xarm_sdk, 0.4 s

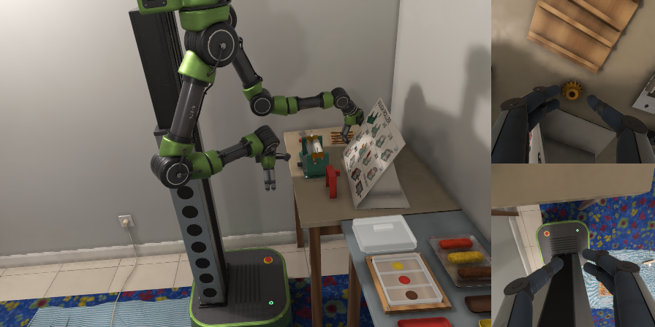R 203 -78 874, -1 -4 -100, 0 -100 4, 28, tips 0 -24 146, 12 22 147, -12 22 147. L 611 273 840, 0 0 -100, 97 25 0, 39, tips 0 29 145, 12 -27 146, -12 -27 146. Base. Camera 205 -1260 1659, -6 86 -50, 99 0 -12
right.set_servo_cartesian([202.8, -78.4, 874.3, 178.0, 0.5, -0.2])
right.set_gripper_position(192)
right.move_thumb(0.0, -23.5, 145.8)
right.move_index(11.5, 21.8, 146.8)
right.move_middle(-11.5, 22.3, 146.9)
left.set_servo_cartesian([610.6, 272.7, 839.8, 179.8, 0.3, 104.4])
left.set_gripper_position(260)
left.move_thumb(0.0, 28.6, 145.1)
left.move_index(11.5, -27.0, 146.3)
left.move_middle(-11.5, -27.2, 146.0)
base.move(0.0, 0.0, 0.0)

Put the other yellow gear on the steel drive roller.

right.set_servo_cartesian([202.8, -78.5, 874.3, 177.9, 0.5, -0.2])
right.set_gripper_position(193)
right.move_thumb(0.0, -23.3, 145.8)
right.move_index(11.5, 21.9, 146.8)
right.move_middle(-11.5, 22.4, 146.8)
left.set_servo_cartesian([609.8, 273.2, 815.0, 179.8, 0.4, 104.5])
left.set_gripper_position(261)
left.move_index(11.5, -26.5, 146.3)
left.move_middle(-11.5, -26.5, 145.9)
base.move(0.0, 0.2, 0.0)
